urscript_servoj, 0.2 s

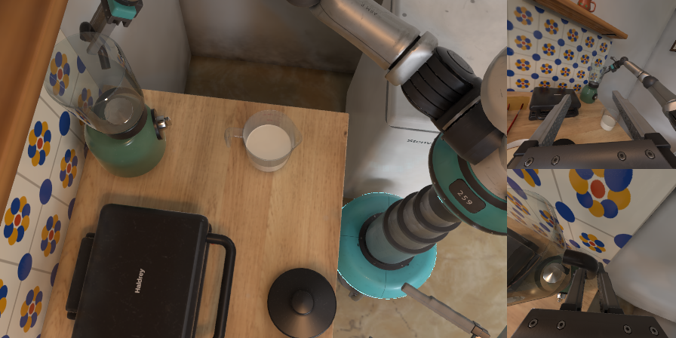R joints 132 76 -117 50 -85 69 -9, 450 -647 293, 60 -19 -78, -33 -94 -2, 18. L joints 39 19 10 130 -87 86 14, 359 51 384, 31 -95 -7, -87 -31 39, 80. Torso joints 303. Camera 517 -57 1072, -19 -25 -95, -79 61 0
servoj([2.3094, 1.3190, -2.0351, 0.8690, -1.4819, 1.2042, -0.1621]) # right
rq_move(196) # right
servoj([0.6806, 0.3386, 0.1776, 2.2636, -1.5220, 1.5026, 0.2497]) # left
rq_move(0) # left
set_torso([0.303])

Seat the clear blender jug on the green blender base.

servoj([2.2448, 1.3048, -2.0229, 0.7910, -1.4123, 1.1567, -0.2246]) # right
rq_move(254) # right
servoj([0.6794, 0.3396, 0.1804, 2.2653, -1.5189, 1.5033, 0.2500]) # left
